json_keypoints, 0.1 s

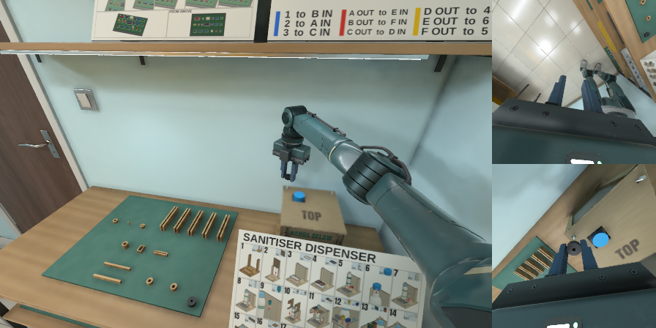R 613 -419 272, 0 0 -100, -90 -43 0, 25. L 308 350 430, 0 0 -100, 0 -100 0, 31. Base. Head -24 30. Camera 112 -37 674, 79 -35 -50, -41 -91 0
{"right": {"points": [613.0, -418.1, 392.5, 633.3, -409.1, 272.4, 593.0, -428.3, 272.5]}, "left": {"points": [307.8, 349.7, 549.7, 308.0, 324.9, 429.6, 307.9, 375.6, 429.8]}, "base": [0.0, 0.0, 0.000], "head": [-0.419, 0.524]}

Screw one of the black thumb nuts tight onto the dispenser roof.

{"right": {"points": [613.0, -418.8, 389.8, 622.1, -415.2, 269.8, 604.1, -423.9, 269.8]}, "left": {"points": [308.1, 349.5, 549.8, 308.2, 324.8, 429.6, 308.2, 375.4, 429.9]}, "base": [-0.1, -0.1, 0.000], "head": [-0.417, 0.527]}
